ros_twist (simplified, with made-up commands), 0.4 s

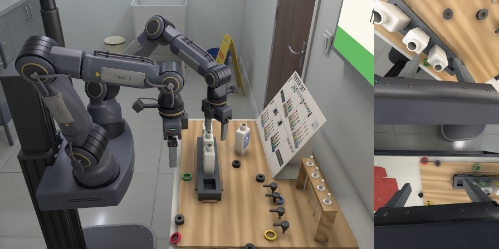R 320 -310 311, 0 0 -100, 0 100 0, 110. L 489 -63 197, 1 0 -100, 55 -83 0, 70. Base. Camera 292 -1119 907, 7 84 -53, 100 -9 0

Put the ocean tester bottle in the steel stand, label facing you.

right_twist: {linear: {x: 0.000, y: 0.000, z: 0.000}, angular: {x: 0.00, y: 0.00, z: 0.00}}
right_gripper: {position: 0.110}
left_twist: {linear: {x: 0.100, y: 0.086, z: -0.003}, angular: {x: 0.00, y: 0.00, z: 1.36}}
left_gripper: {position: 0.070}
cmd_vel: {linear: {x: 0.000, y: 0.000}, angular: {z: 0.000}}
